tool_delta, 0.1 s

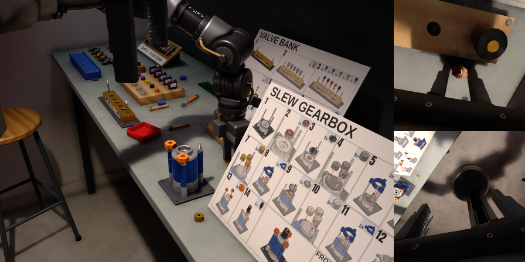R -56 123 424, 0 100 0, -16 0 -99, 110. L 79 547 907, 0 100 0, 42 0 -91, 32. Camera 567, -1 46 89, 100 1 0

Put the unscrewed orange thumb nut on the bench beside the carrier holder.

R500500500 L500500501500500499503
